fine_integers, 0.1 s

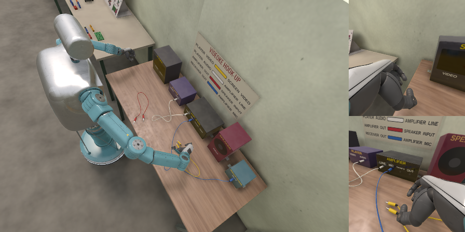R 460 -575 77, 1 53 -85, 100 -2 0, 15, tips 17 26 107, 17 68 108, 7 44 74. L 501 275 115, 45 -45 -77, -71 -71 0, 15, tips 17 -26 107, 17 -68 108, 6 -43 74. Base. Camera 76 -820 1196, 35 37 -86, 85 -51 13
46048,-57473,7682,-19248,-18916,-5481,1534,1717,2567,10651,1736,6811,10769,651,4390,7397,50109,27474,11540,25227,-10494,9149,1452,1726,-2600,10659,1722,-6756,10811,631,-4348,7410,0,0,0

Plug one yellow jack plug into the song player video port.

45716,-57778,6529,-19292,-18877,-5496,1491,1739,2610,10663,1752,6837,10802,652,4391,7408,50108,27449,11544,25228,-10497,9148,1455,1719,-2584,10658,1723,-6759,10805,666,-4371,7376,1,-15,0
